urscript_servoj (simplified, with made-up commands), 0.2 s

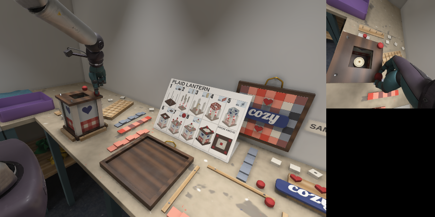R joints -45 29 -14 87 25 49 -49, 460 338 214, -10 -25 -96, 34 90 -27, 12, tips 15 27 124, 15 64 126, 7 44 65, -10 42 58, -22 41 53. Torso joints 675. Base. Camera 152 -400 466, 67 62 -41, 69 -72 4
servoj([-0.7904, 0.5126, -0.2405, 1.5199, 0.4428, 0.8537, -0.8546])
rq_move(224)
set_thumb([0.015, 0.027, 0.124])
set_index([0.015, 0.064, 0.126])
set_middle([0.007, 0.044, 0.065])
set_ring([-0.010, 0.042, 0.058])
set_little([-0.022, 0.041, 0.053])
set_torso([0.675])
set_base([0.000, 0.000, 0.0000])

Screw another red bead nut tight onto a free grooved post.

servoj([-1.0933, 0.5096, -0.5549, 1.5921, 0.3253, 0.7435, -0.0941])
rq_move(255)
set_thumb([0.017, 0.040, 0.121])
set_index([0.017, 0.051, 0.122])
set_middle([0.007, 0.045, 0.064])
set_ring([-0.010, 0.043, 0.056])
set_little([-0.022, 0.042, 0.052])
set_base([0.000, 0.000, -0.0002])
